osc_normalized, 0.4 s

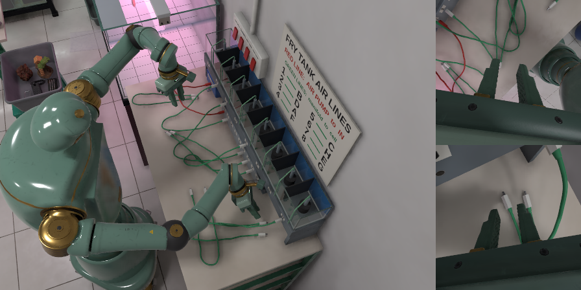R 661 -103 69, 48 -38 -79, -8 -92 39, 26. L 396 241 322, 13 -13 -98, -70 -71 0, 26. Base. Camera 463 -591 1351, 5 52 -85, 100 -7 2

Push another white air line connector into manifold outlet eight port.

[0.004, -0.008, -0.096, 0.000, 0.000, 0.000, 0.52, 0.000, 0.000, 0.000, 0.000, 0.000, 0.000, 0.52, 0.000, 0.000, 0.000]
